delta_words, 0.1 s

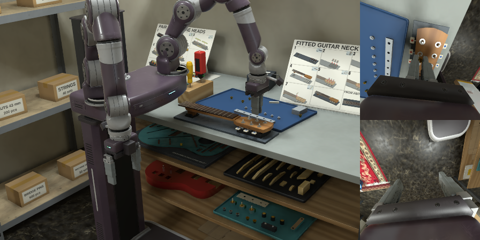R -203 681 1225, 0 100 0, 64 0 77, 94. L 271 672 1667, -1 100 0, -65 0 -76, 12. Base. Camera 767, -2 39 92, 100 5 0

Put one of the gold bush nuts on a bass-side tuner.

R right 0 L right 1 down 1 tipaway 0 close 4 B500500500
